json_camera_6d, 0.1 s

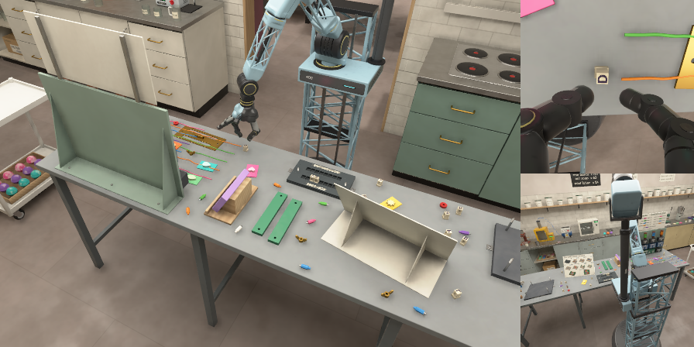R -74 -183 1857, -7 72 69, -87 -38 30, 27, tips 0 -27 176, 30 125 157, 0 24 178, -30 125 157. Base. Camera 1192, -1 -75 -66
{"arm": {"position": [-0.074, -0.183, 1.857], "rotation": [-0.481, 0.583, -0.655, -0.874, -0.379, 0.305], "gripper": 0.027, "thumb": [0.000, -0.027, 0.176], "index": [0.030, 0.125, 0.157], "middle": [0.000, 0.024, 0.178], "ring": [-0.030, 0.125, 0.157]}, "base": [0.000, 0.000, 0.000]}

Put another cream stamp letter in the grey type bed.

{"arm": {"position": [-0.072, -0.174, 1.865], "rotation": [-0.473, 0.586, -0.658, -0.878, -0.374, 0.299], "gripper": 0.026, "thumb": [0.000, -0.026, 0.176], "index": [0.030, 0.125, 0.157], "middle": [0.000, 0.023, 0.178], "ring": [-0.030, 0.125, 0.157]}, "base": [0.000, 0.000, 0.000]}
